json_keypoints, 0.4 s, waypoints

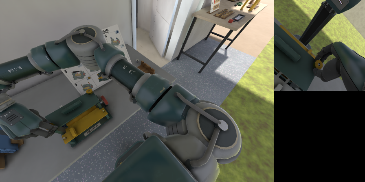R 393 159 153, 0 -1 -100, -98 -21 0, 19, tips 15 30 124, 24 64 125, 6 64 125, -10 43 56, -22 42 51. Base. Head -39 57. Camera 107 -45 548, 42 -35 -84, -63 -77 0
{"arm": {"points": [393.2, 159.9, 273.1, 412.5, 163.4, 153.1, 374.5, 155.2, 153.1], "thumb": [14.6, 30.0, 123.9], "index": [23.8, 63.7, 125.1], "middle": [6.0, 64.0, 124.8], "ring": [-10.0, 43.1, 55.9], "little": [-21.8, 41.9, 50.5]}, "base": [0.0, 0.0, 0.000], "head": [-0.685, 0.989]}

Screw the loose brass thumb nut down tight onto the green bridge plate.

{"arm": {"points": [392.9, 160.1, 273.8, 404.7, 159.0, 153.8, 380.8, 160.3, 153.8], "thumb": [17.2, 50.4, 117.3], "index": [21.9, 54.8, 122.3], "middle": [6.0, 55.8, 121.6], "ring": [-10.3, 42.6, 56.1], "little": [-21.1, 41.1, 51.2]}, "base": [-0.1, 0.1, 0.000]}
